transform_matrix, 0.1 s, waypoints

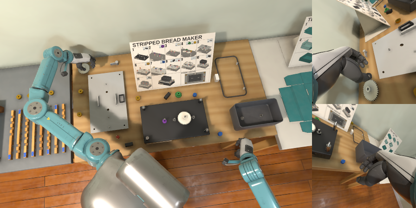R 498 -215 143, 0 1 -100, 97 22 0, 26, tips 15 26 125, 24 67 126, 6 67 125. L 387 650 89, 0 0 -100, -92 39 0, 29, tips 15 -25 124, 24 -69 125, 6 -69 125. Base. Camera 163 -5 1195, 25 20 -95, 62 -78 0
right matrix: -0.223 0.975 0.002 0.498 0.975 0.223 0.014 -0.215 0.013 0.005 -1.000 0.143; gripper: 0.026; thumb: 0.015 0.026 0.125; index: 0.024 0.067 0.126; middle: 0.006 0.067 0.125
left matrix: -0.387 -0.922 0.000 0.387 -0.922 0.387 -0.004 0.650 0.004 -0.002 -1.000 0.089; gripper: 0.029; thumb: 0.015 -0.025 0.124; index: 0.024 -0.069 0.125; middle: 0.006 -0.069 0.125
base: 0.000 0.000 0.000

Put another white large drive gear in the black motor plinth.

right matrix: -0.216 0.976 0.001 0.499 0.976 0.216 -0.003 -0.241 -0.003 0.000 -1.000 0.143; index: 0.024 0.068 0.125
left matrix: -0.237 -0.971 -0.007 0.382 -0.971 0.237 0.001 0.707 0.001 0.007 -1.000 0.075; gripper: 0.030; middle: 0.006 -0.068 0.125
base: 0.001 0.000 0.000
